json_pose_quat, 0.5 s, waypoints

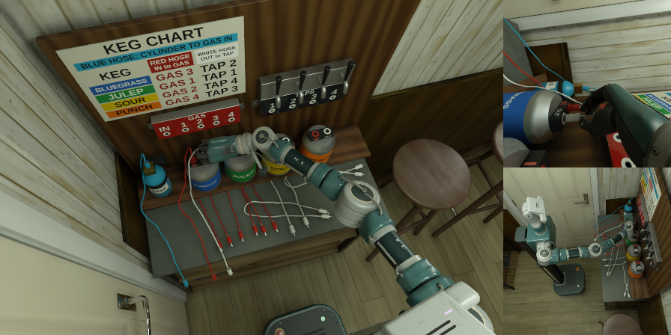R 736 224 1054, 61 48 -63, -36 88 31, 11, tips 15 34 124, 24 61 125, 7 59 125, -10 41 66, -21 39 60. Base. Camera 188 232 2057, 41 -12 -91, -29 -96 0
{"arm": {"position": [0.736, 0.224, 1.054], "rotation": [0.367, -0.111, 0.897, 0.220], "gripper": 0.011, "thumb": [0.015, 0.034, 0.124], "index": [0.024, 0.061, 0.125], "middle": [0.007, 0.059, 0.125], "ring": [-0.010, 0.041, 0.066], "little": [-0.021, 0.039, 0.060]}, "base": [0.000, 0.000, 0.000]}

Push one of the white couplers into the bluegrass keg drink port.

{"arm": {"position": [0.735, 0.221, 1.051], "gripper": 0.002, "thumb": [0.015, 0.035, 0.124], "index": [0.024, 0.054, 0.125], "middle": [0.007, 0.050, 0.125], "little": [-0.022, 0.039, 0.059]}}
